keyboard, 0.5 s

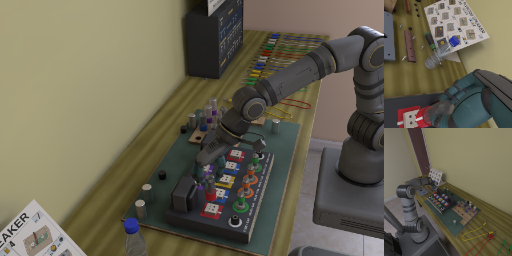R 11 626 700, 0 100 1, -95 0 -32, 20, tips 13 21 105, 18 54 106, 3 55 105. Base. Camera 781, -3 55 83, 100 5 0

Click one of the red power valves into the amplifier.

> f3 x15
